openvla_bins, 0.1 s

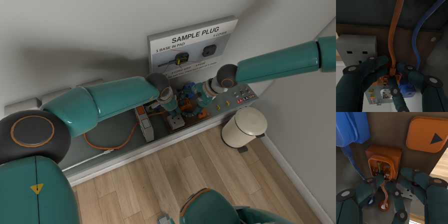R 67 -22 680, -50 37 78, 46 88 -13, 29, tips 0 -23 145, 12 23 146, -12 23 146. L 22 -23 680, 23 22 95, -44 -84 30, 15, tips 0 17 146, 12 -15 147, -12 -16 147. Base. Camera 633, 5 -48 -88

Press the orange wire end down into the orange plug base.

128 128 128 128 128 128 67 128 127 128 128 128 128 128 128 128 128 127 128 128 128 128 31 128 128 128 128 128 128 128 128 128 128 128 128
